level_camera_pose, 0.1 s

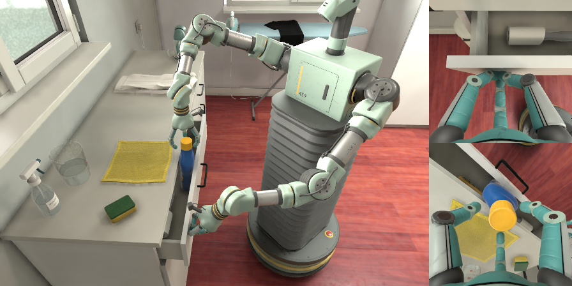R -140 755 910, 0 100 0, 11 0 -99, 77, tips 0 -47 146, 40 23 147, -40 23 147. L -101 908 583, -63 77 5, -33 -32 89, 0, tips 0 3 144, 3 -6 146, -6 -4 147. Camera 1724, -1 64 77, 100 2 0
R465689478500600500511500401077t500500500i500500500m500500500 L475727396437577505467468589000t500500500i500500500m500500500

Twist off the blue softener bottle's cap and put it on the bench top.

R465691478497600501511501401068t500505498i496497497m504498497 L473727396436577505468468589061t500468472i460527449m543526446
